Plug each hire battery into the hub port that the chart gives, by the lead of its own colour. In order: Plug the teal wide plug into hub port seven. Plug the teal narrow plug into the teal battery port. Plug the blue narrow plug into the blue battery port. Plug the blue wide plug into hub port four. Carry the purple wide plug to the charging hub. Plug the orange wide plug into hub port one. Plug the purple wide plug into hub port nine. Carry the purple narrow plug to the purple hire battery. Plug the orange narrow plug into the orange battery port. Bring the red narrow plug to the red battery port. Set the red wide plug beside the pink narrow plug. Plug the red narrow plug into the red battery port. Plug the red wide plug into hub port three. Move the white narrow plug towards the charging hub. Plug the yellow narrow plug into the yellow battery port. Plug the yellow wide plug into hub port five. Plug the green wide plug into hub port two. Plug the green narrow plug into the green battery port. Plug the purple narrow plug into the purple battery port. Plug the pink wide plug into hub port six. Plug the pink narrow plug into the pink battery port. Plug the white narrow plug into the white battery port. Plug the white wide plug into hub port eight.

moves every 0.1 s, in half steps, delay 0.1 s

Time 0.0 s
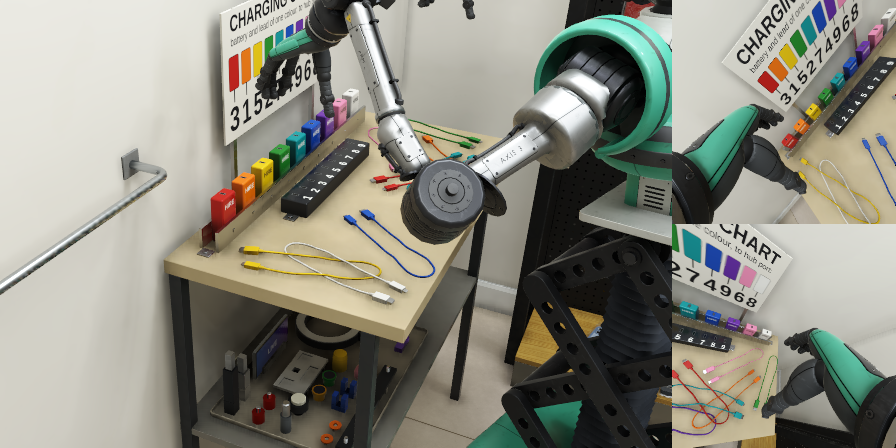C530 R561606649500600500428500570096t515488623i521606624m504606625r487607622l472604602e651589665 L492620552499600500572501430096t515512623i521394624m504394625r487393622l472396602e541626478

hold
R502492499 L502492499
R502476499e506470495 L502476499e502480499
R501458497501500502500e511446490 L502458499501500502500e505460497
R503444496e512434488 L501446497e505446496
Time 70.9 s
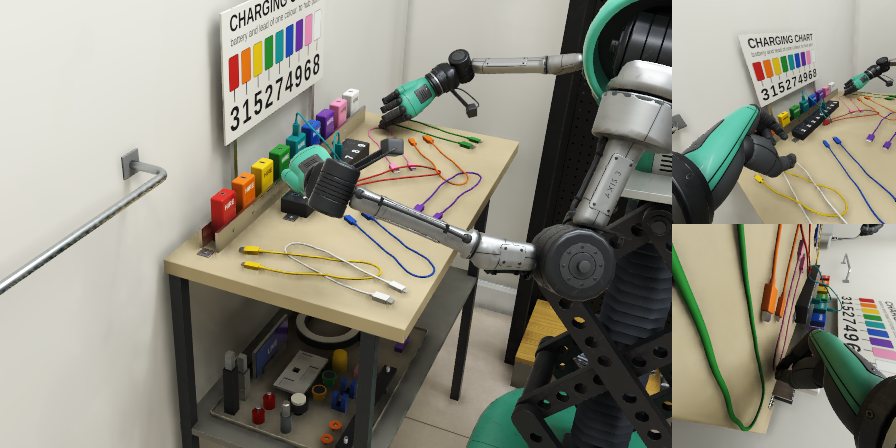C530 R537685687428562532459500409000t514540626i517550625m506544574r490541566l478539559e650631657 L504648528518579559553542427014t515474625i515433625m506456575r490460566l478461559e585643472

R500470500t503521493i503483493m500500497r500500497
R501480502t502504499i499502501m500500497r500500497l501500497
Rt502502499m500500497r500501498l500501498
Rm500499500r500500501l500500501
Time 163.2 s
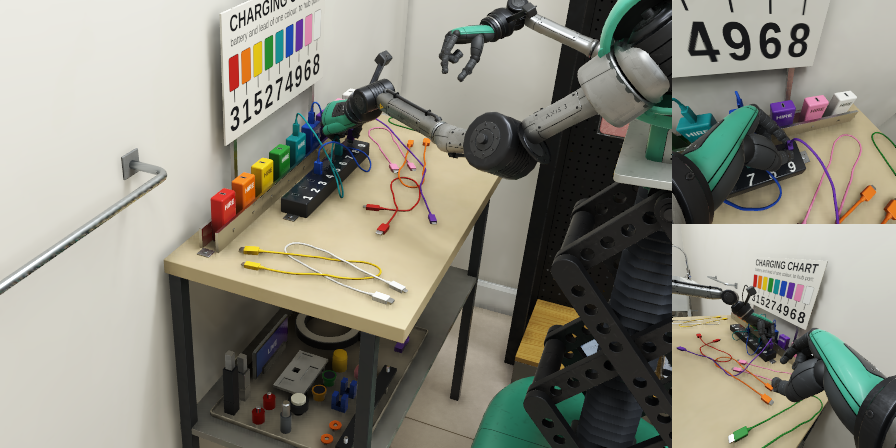C530 R573649676470579446410458490014t515527624i515567626m506544574r490540566l478539560e676637660 L515674645527578557591498460002t513466625i516442627m507455562r490457555l479458550e572632538

hold
hold
L503510497499496498500
L503504497499490498500
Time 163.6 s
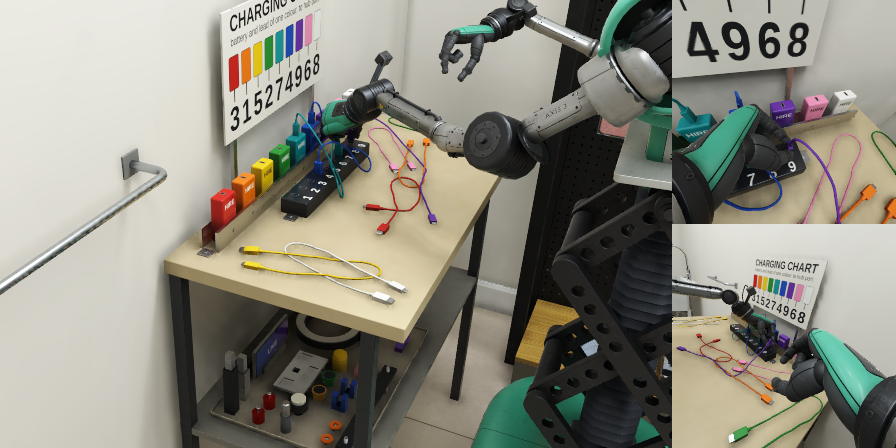C530 R573649676470579446410458490014t515527624i515567626m506544574r490540566l478539560e676637660 L515674645527578557591498459002t513466625i516442627m507455562r490457555l479458550e572632538

L501498497501490497500
L503494497
hold
L502498495
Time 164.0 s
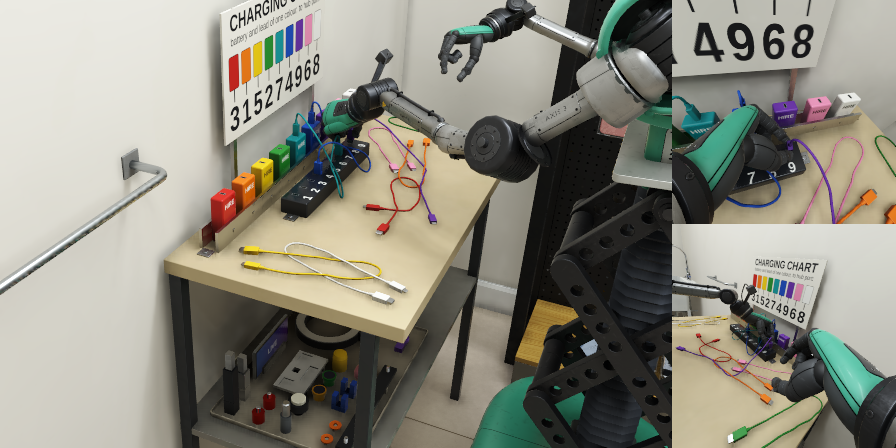C530 R573649676470579446410458490014t515527624i515567626m506544574r490540566l478539560e676637660 L515673645525578558593497464002t512466625i516442627m507455562r490457556l478458551e573633537

L500502496
L500504496
L500508496500502500500
L500512496500504500500
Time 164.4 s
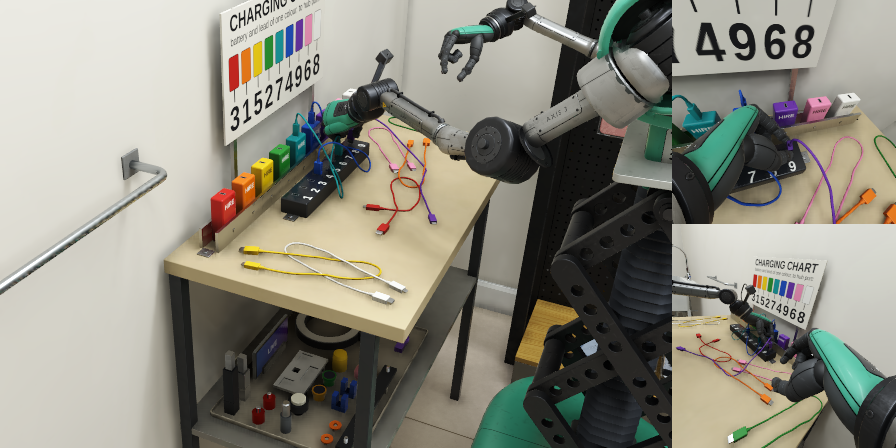C530 R573649676470579446410458490014t515527624i515567626m506544574r490540566l478539560e676637660 L515673645525577558593497464002t512466625i516442627m507455562r490457556l478458551e573633537

L501514497500504500500
L503516501499504498500
L502516499501504497500
L501516497
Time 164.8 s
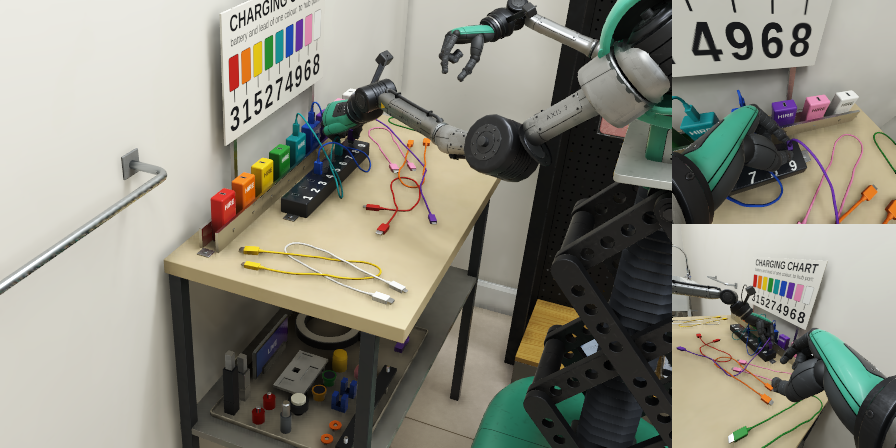C530 R573649676470579446410458490014t515527624i515567626m506544574r490540566l478539560e676637660 L515674645526578557592498461002t512466625i516442627m507455562r490457556l479458550e572632537

hold
L503516497
hold
hold
hold
